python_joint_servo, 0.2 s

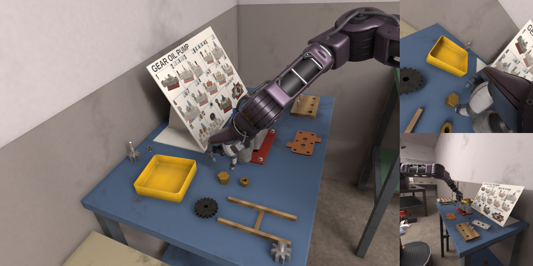R joints 94 35 -114 95 51 -63 91, 586 -134 65, 0 0 -100, 97 -24 0, 27, tips 12 12 104, 13 66 105, 5 36 63, -8 34 55, -18 33 50. Torso joints 680. Base. Camera 373 333 518, 41 -71 -57, -90 -43 -10
arm.servo_j([1.644, 0.604, -1.989, 1.658, 0.896, -1.095, 1.581])
arm.gripper.move(0.027)
arm.move_thumb(0.012, 0.012, 0.104)
arm.move_index(0.013, 0.066, 0.105)
arm.move_middle(0.005, 0.036, 0.063)
arm.move_ring(-0.008, 0.034, 0.055)
arm.move_little(-0.018, 0.033, 0.050)
torso.move(0.680)
base.move(0.000, 0.000, 0.000)

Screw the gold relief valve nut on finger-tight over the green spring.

arm.servo_j([1.625, 0.600, -1.995, 1.646, 0.877, -1.074, 1.564])
arm.move_thumb(0.013, 0.012, 0.105)
arm.move_index(0.013, 0.067, 0.105)
arm.move_middle(0.005, 0.037, 0.063)
arm.move_ring(-0.009, 0.034, 0.055)
